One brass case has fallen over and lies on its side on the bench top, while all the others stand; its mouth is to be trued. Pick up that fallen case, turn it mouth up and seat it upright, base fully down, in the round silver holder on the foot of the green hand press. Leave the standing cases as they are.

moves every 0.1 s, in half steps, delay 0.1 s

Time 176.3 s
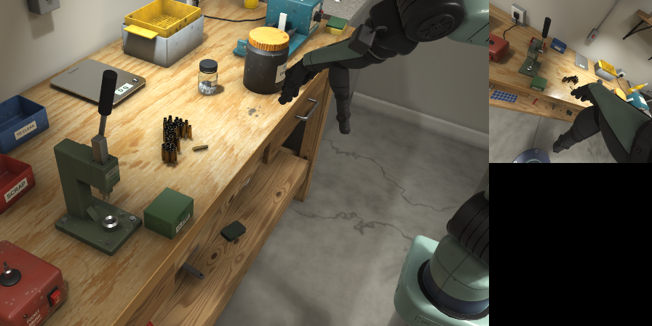C540 R538605410496600493426502567096t515488623i521606624m504606625r487607622l472604602e655572419

hold
Rm500498500
Ri498500500m500481499r500489501l500498501
Ri496500500m500456485r500458494l502476507
Ri495500500m502446462r502437467l506446496
Rm502461457r503451448l507440468
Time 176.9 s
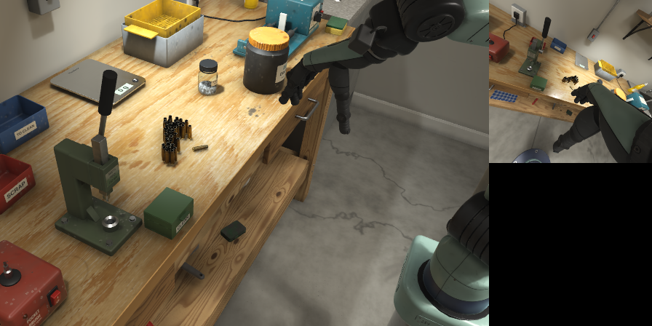C540 R538605410496600493426502567091t515488623i519605624m504582622r487588622l472596606e655572419

Ri498500500m502484471l504464455
Rl501490466
Rm500499494l500501487
Rt500501500i500499500m500500495r500501495l501501494
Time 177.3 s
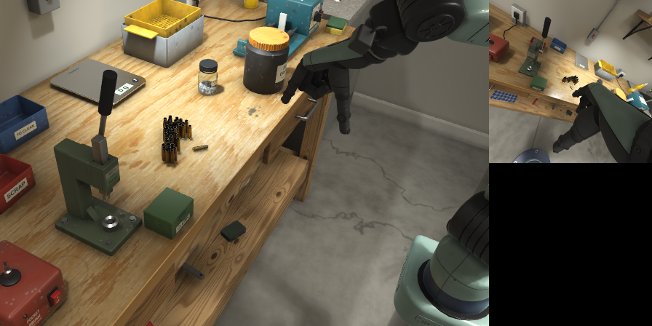C540 R538605410496600493426502567071t515488623i515605624m506544579r490539571l478538566e655572419

R495508509498502503500t500512501i500489501
R488520521493504508500t500515501i500487501
R477538540488508514500t500513498i500485494
R467556557481512521500t500511492i500486486
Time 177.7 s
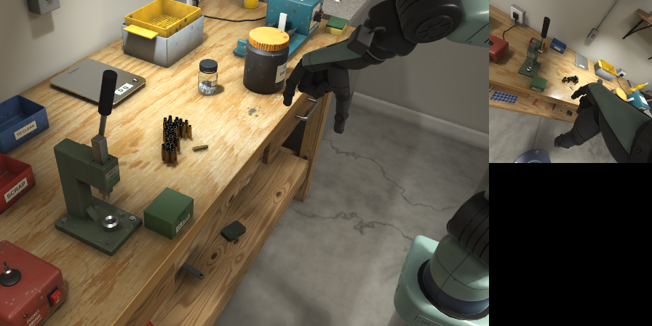C540 R538606411495600492426502568056t515498624i515595625m506544574r490540566l479539560e655572419

R456572574478514527500t501512484i501488484
R448586588476518530500t501510486i501490490
R444594595476520530500t500511490i501490496
R441598600477520528500t501511496i501490499
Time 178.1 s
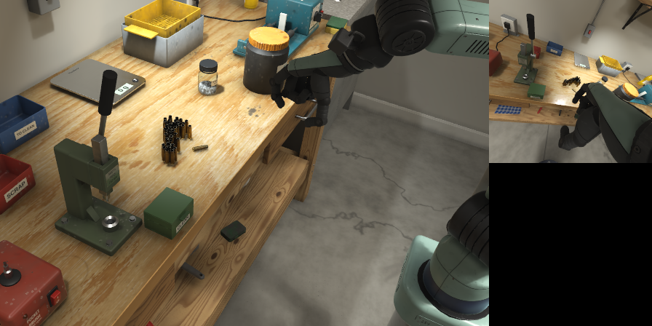C540 R531616421482597482431501572031t517514610i516577609m506544574r490540566l479539560e657573419

R439600599481520526500t501511499i501494500
R439600599485520522500t501509500i501495500
R438600598489522515500t499498500i500499499
R438598598492522509500t499497499i500495498m500500498r500500498l500500499
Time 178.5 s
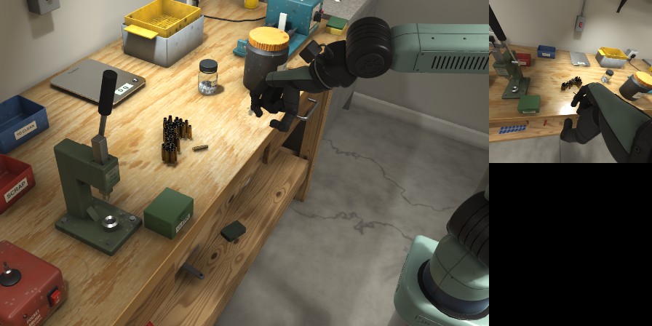C540 R521631436466590473439500579013t517527607i518567608m506544574r490540566l479539560e651571414

R437598600497522505500t500499500i500498500m501500500r500501500l499500500
R436596601499522502500t501503500m500500501r500500501l500500501
R434598600504522498500t501504500r500500501l500500501
R433598598505522491500t500501500i500498500l501500500
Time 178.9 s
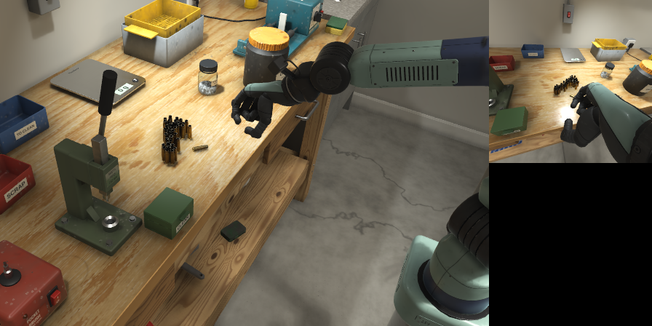C540 R510647451460588474448501586013t517526607i518564608m507543574r490540566l478539560e629570404

R434600596508522486500t500503499i500496499m500500498r500500498l500500498
R432600595510522483500t500501500i500499500m500500499r500500499l500500499
R436594588511520481500t500501500i500501500m500500501
R441584579512518479500r500500501l500500501
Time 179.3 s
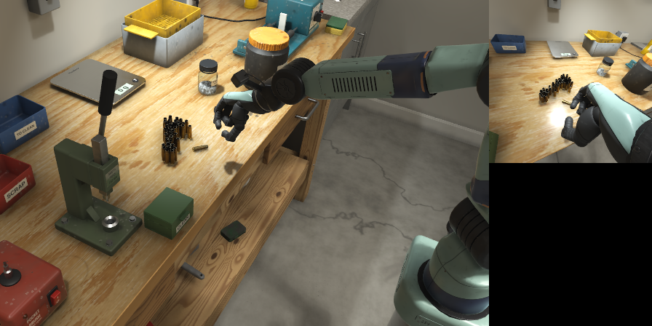C540 R500662466463591482459501591008t517529606i518562607m506543573r490540565l479539559e603576400

R453568563508514482500m500500501
R463552548508510486500
R477534533505508491500
R487518518503504495500
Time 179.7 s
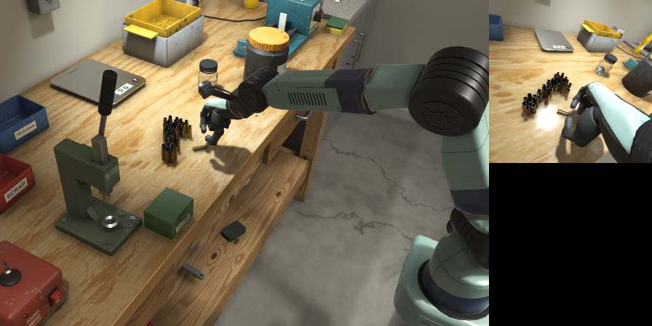C540 R492675478472595489467501594009t517530606i518564608m506543574r490540566l478539560e583587400

hold
hold
hold
R500502500
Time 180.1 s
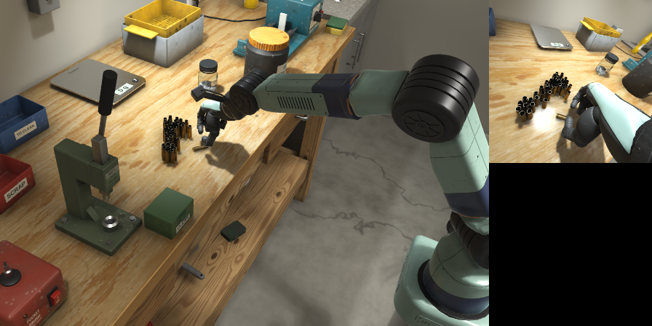C540 R490677480474596491468500595009t517530606i518564608m506543574r490540566l478539560e580590400

R500516500500502500500
R502530501
R502540501
R502540501502502501500
R502538501
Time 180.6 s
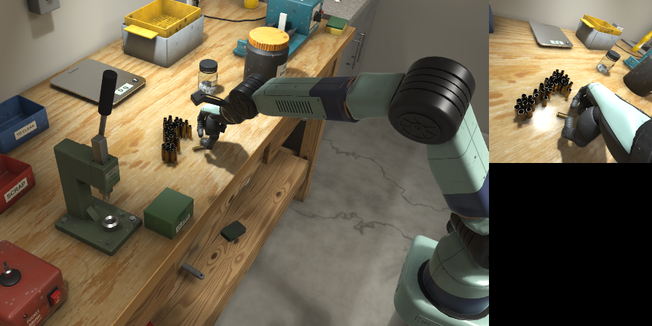C540 R490680480474596491469500595009t517530606i518564608m506543574r490540566l478539560e578591400

R502530501
R500524500500500500500
R500518500
hold
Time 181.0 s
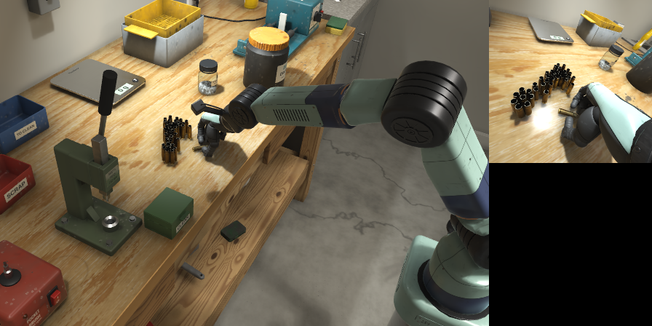C540 R490686480473596492470500595009t517530606i518564608m506543574r490540566l478539560e576592400

hold
Rt500504501i500496501
hold
Rt500504501i500495501
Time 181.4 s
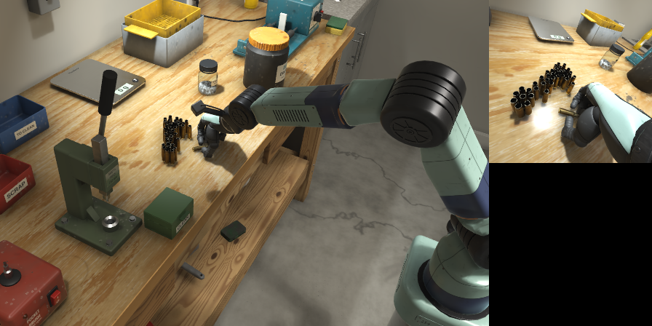C540 R490686481473596492470500595007t518531606i518562608m506543574r490540566l478539560e576593400

Ri501495500
Rt500502500i501495500
Rt500502500i501495500
Rt500498500i500498500
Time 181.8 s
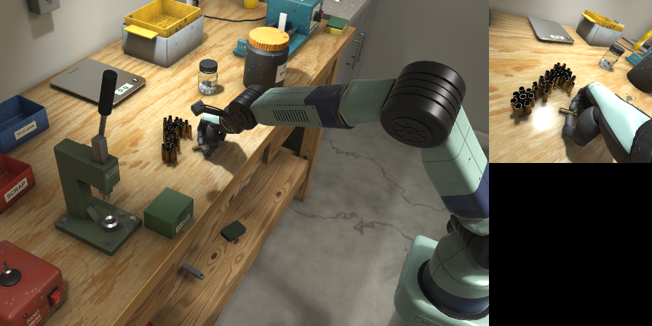C540 R490686481473596492470500595001t518534606i519557608m506543574r490540566l478539560e576593400

Rt500500499i500499499m500500499
Rt500503499i500497498m500500497r500500497l501501498
Rt500505498i500496498
Rt500505499m500500497r500500497l501500497
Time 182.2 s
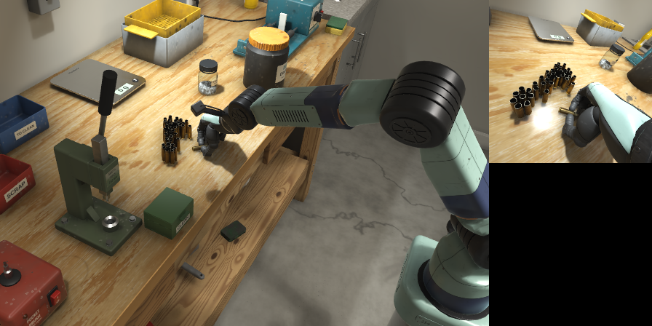C540 R490686481473596492470500595000t518534605i519556606m506543572r490540564l479539558e576593400

R503500499t500505499i501495499m500500497r500500497l500500498
R503494499m500500497r500500497l500500498
R503484499m500500497r500500497l500500498
R500476500t500506498i501494498m500500497r500500497l501501498
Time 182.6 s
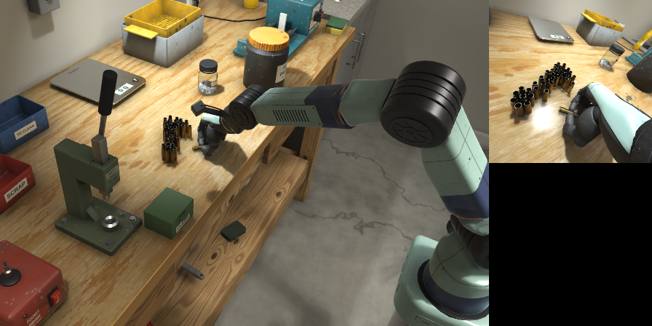C540 R491686480473596492470500595000t518535606i519555607m506543569r490540561l479540556e576593400

R500466500t500504498i500496498m500500497l500501498
R498460499t500502499i500498499r499501498l500501498
R498454499m500501499r499502499
R498454499m500501500
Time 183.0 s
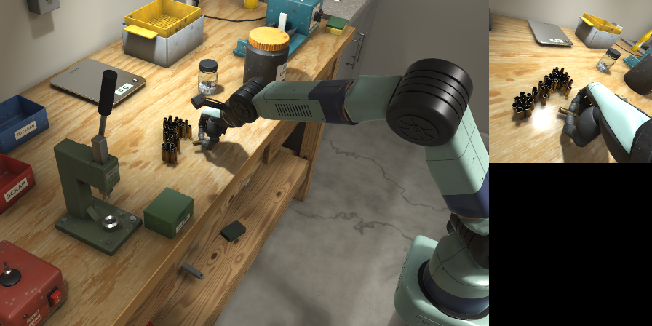C540 R491681480473596492470500595000t518535606i519555608m506543565r490541558l479541553e578591399

R500466500t500503499m500500501r500501501l500500501
hold
hold
hold
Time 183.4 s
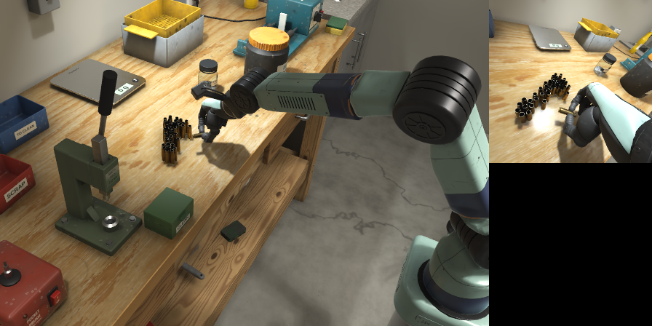C540 R491676480474596492470500595000t518535606i519555608m506544566r490542559l478541554e580590399

hold
R496494486510494499500
R493490468522486498500
R486484444537476496500
R483478424551470495500
